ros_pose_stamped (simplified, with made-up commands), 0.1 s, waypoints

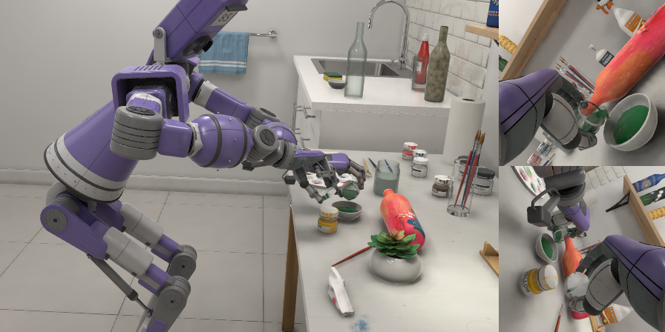R 533 -299 117, 59 -15 -79, 59 75 30, 38, tips 15 18 124, 23 72 125, 6 71 125, -10 43 55. L 625 -134 68, 59 24 -77, -81 15 -57, 43, tips 15 -15 124, 24 -72 125, 6 -73 125, -10 -43 56. Camera 353 -1591 612, -1 95 -32, 100 2 4
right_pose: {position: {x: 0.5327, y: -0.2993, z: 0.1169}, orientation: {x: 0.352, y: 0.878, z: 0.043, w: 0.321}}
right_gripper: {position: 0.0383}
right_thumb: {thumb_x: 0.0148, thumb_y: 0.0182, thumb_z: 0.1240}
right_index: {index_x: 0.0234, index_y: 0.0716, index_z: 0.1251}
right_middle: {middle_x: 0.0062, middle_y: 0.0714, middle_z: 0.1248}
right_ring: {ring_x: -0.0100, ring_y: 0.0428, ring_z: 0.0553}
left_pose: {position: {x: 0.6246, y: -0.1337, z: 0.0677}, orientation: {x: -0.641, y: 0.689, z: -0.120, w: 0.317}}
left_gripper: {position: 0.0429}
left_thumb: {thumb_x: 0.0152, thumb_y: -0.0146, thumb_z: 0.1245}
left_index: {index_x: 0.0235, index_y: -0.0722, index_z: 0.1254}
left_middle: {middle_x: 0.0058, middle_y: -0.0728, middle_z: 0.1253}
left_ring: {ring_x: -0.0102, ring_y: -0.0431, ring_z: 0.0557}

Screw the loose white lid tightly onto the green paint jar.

right_pose: {position: {x: 0.5325, y: -0.2991, z: 0.1165}, orientation: {x: 0.353, y: 0.878, z: 0.045, w: 0.320}}
right_gripper: {position: 0.0237}
right_thumb: {thumb_x: 0.0188, thumb_y: 0.0573, thumb_z: 0.1100}
right_index: {index_x: 0.0213, index_y: 0.0501, index_z: 0.1186}
right_middle: {middle_x: 0.0057, middle_y: 0.0512, middle_z: 0.1168}
right_ring: {ring_x: -0.0100, ring_y: 0.0424, ring_z: 0.0557}
left_pose: {position: {x: 0.6246, y: -0.1337, z: 0.0678}, orientation: {x: -0.641, y: 0.689, z: -0.120, w: 0.317}}
left_gripper: {position: 0.0287}
left_thumb: {thumb_x: 0.0164, thumb_y: -0.0356, thumb_z: 0.1205}
left_index: {index_x: 0.0227, index_y: -0.0620, index_z: 0.1235}
left_middle: {middle_x: 0.0061, middle_y: -0.0641, middle_z: 0.1228}
left_ring: {ring_x: -0.0101, ring_y: -0.0418, ring_z: 0.0565}
